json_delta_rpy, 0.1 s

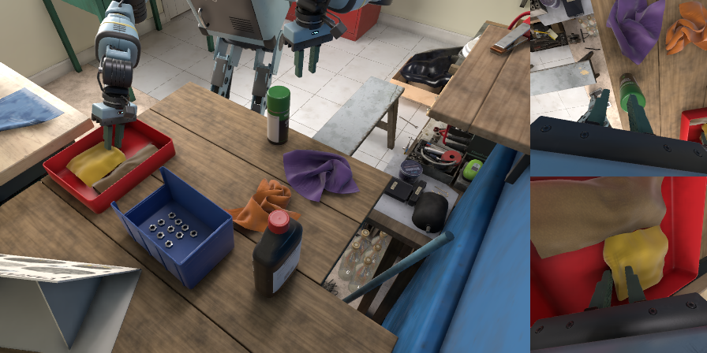R 739 -33 44, 43 -10 -90, 87 -22 44, 22. L 484 450 254, 1 0 -100, 79 -62 1, 30. Base. Camera 1253 669 750, -60 -26 -75, -39 92 -1

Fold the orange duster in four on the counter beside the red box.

{"right": {"position": {"x": 0.0, "y": -0.1, "z": 0.5}}}
